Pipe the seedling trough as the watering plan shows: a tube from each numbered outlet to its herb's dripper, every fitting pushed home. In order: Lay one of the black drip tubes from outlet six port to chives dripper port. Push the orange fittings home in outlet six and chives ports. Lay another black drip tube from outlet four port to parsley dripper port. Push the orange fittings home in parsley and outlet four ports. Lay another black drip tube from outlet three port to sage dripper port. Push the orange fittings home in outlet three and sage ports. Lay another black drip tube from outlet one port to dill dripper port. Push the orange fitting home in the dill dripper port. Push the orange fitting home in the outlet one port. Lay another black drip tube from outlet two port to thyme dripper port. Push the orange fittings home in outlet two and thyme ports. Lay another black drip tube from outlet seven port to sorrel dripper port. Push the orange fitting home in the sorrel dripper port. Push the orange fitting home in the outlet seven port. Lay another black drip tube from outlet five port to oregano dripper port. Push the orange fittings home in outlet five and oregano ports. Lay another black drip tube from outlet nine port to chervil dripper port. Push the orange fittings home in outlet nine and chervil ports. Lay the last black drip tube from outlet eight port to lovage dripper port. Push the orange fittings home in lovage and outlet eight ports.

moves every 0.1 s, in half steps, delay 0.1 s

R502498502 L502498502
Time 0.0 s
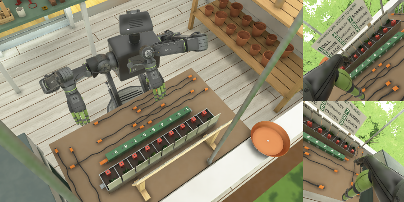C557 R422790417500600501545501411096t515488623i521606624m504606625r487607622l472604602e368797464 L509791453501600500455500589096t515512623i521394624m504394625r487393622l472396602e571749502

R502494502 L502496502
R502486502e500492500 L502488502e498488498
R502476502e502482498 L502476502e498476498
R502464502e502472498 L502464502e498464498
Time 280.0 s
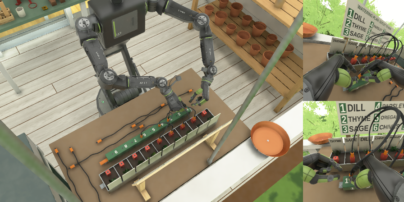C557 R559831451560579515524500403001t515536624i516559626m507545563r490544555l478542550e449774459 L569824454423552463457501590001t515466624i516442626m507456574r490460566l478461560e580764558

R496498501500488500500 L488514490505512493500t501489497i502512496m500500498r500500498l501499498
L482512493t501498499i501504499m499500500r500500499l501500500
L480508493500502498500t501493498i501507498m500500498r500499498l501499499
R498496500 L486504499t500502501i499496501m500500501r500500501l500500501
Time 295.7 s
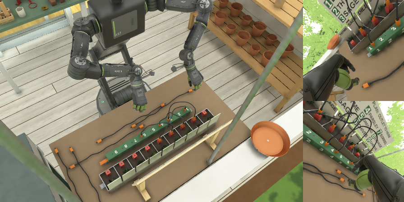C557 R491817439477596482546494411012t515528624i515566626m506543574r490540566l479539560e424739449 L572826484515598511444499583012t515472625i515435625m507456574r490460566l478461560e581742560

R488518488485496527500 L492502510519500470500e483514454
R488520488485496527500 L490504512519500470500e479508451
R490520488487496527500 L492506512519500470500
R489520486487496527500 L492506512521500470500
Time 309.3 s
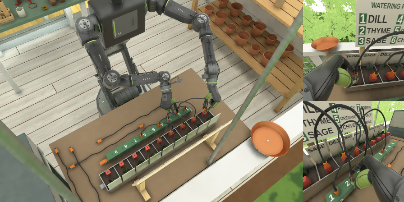C557 R545831443557579475460500408002t515535624i516558626m506545562r490543556l478542551e454784466 L586818442457579457430501571001t515465625i516442626m507455563r490457556l478458551e579760554

R496508501 L496506503499500494500
R496506501 L496506503
R498504500 L496506501
R498504502 L496504501
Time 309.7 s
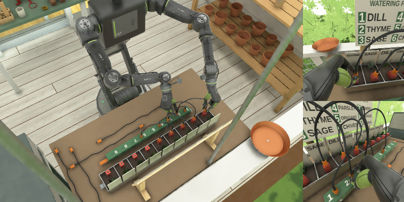C557 R545833443555579474460497408002t515535624i516558626m506545562r490543556l478542551e454785467 L586820442460580456430503571001t515465625i516442626m507455563r490457556l478458551e578760553

hold
hold
R498500500t501516495i503484494
Rt501514495i503485494
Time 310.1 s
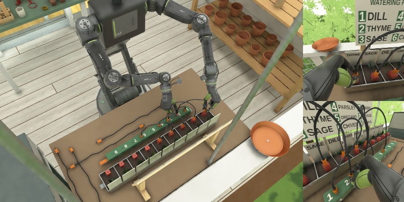C557 R545834443555579474460497408002t515535624i516558626m506545562r490543556l478542551e455785467 L586820442460580456430503571001t515465624i516442626m507455563r490457556l478458551e578761553

Rt501517494i503482493
R498500500t502521492i504478491 L496500501
R498504500t502524490i504476489 L494504503
R498506500t503527488i506473487 L494506503t502483494i503518493
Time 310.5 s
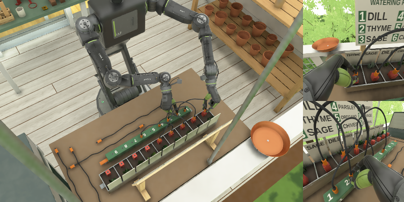C557 R545834443555579474460497408001t515535624i516558625m506545562r490543556l478542551e455785467 L587820441460580456430503571001t515465624i516442626m507455563r490457556l478458551e578761553

Rt503528488i506472486 Lt503480493i504521492
R496504501500500502500 Lt503477491i505524490
Lt503475489i504526488
L494502501t503472488i503529486
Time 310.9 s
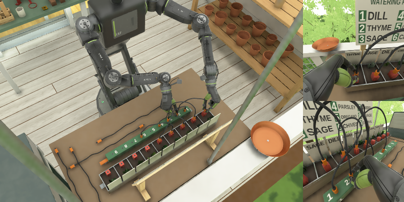C557 R545834443555579474460497408000t516536624i516557625m506545562r490543556l478542551e455785467 L586821442460580456430504571001t515465624i518442627m507455563r490457556l478458551e578761553

Lt504470486i506531484
hold
hold
hold
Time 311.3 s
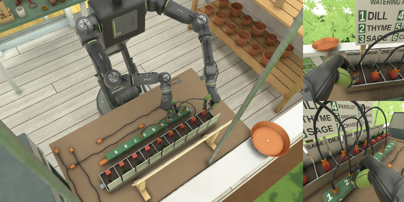C557 R545834443555580474460497408000t516536624i516557625m506545562r490543556l478542551e455785467 L586821442460580456430504571000t515464624i516443626m507455563r490457556l478458551e578761553

R498504502 L496506501
R498506502 L496510501
R498508502 L496512503
L496514503
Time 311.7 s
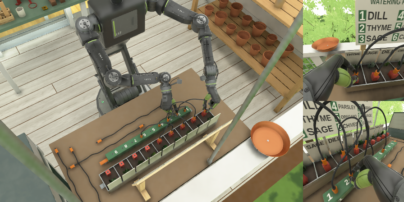C557 R545834443555579473460497408000t516536624i516558625m506545562r490543556l478542551e455785468 L586821442460580456430504571000t515464624i516443626m507455563r490457556l478458551e578762553

L496514503
hold
hold
R498510502
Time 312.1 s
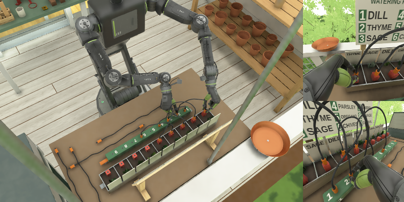C557 R545835443555579473460497408000t516536624i516558625m506545562r490543556l478542551e455785468 L587822442460580456430504571000t516464624i517443626m507455563r490457556l478458551e578762553

R498512502t501527488
R498512502
hold
hold
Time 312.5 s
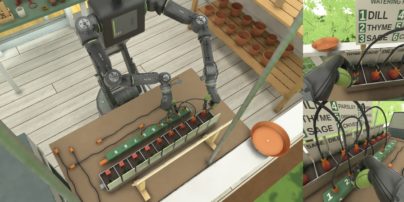C557 R546835443555579473460496408000t516536624i516558625m506545562r490543556l478542551e455786468 L587822442460580456430504571000t516464624i517443626m507455563r490457556l478458551e578762553

R496504501t501514495i503485494 L494504501t502485495i502517494e499494494
R496498499500500500500t501500500i500499500 L492498499500500500500t500499500i500501500
R496498499t500498500i500502500 L492498499t500502500i500498500
Rt500496500i499504500 L494498501502500498500t500504500i500496500
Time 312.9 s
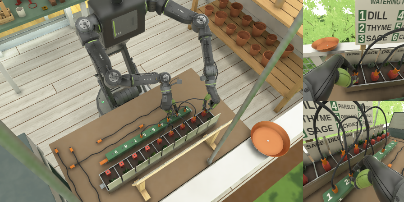C557 R545835443555579473460496408003t516534624i516559626m506545562r490543556l478542551e455786468 L586822441460580456430504571003t515466625i516441627m507455563r490457556l478458551e578761553

R498496500506500509500t499493500i499507500m500500502r500499502l500499501 L494494501509500492500t500509500i499491499m500500502r500501502l500501501
R502490498514500520500t499492500i499508499m500499507r501497503l501497503 L494490499518500489500t500509499i499491498m500503504r500504503l501503503
R504488497516500523500t499496500i499504499m500499505r500498506l501498505 L496488499522500486500t500505500i499495499m500500505r500501505l501502505
R502490498514500522500i500501500m500499507r500499504e530474509 L498490498522500486500t500501500i500499500m500502506r500501504
